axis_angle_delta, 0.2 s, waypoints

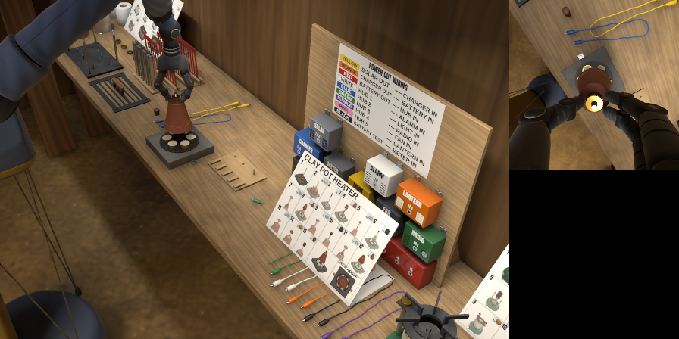R 729 -29 250, 0 0 -100, 84 -55 0, 34, tips 0 -29 177, 15 28 178, -15 27 178. Base. Camera -126 -1748 1439, 45 63 -63, 82 -57 1

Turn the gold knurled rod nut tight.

position: 0.0 0.0 0.0; rotation: -0.04 0.02 -1.00 0.5; gripper: 2.3; thumb: 0.0 0.6 0.0; index: 0.0 -0.4 0.0; middle: 0.0 -0.5 0.0
base: 0.0 0.0 0.0
